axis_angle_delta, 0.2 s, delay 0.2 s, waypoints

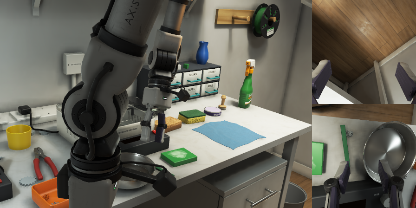R 522 -227 98, 3 39 -92, 61 72 32, 46. L 563 248 124, 0 0 -100, 0 100 0, 96. Camera 470 631 477, 6 -95 -31, -99 -8 7

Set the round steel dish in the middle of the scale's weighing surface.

right position: 0.7 1.4 -4.3
left position: 0.0 0.0 0.0; rotation: -0.21 -0.98 0.01 0.1
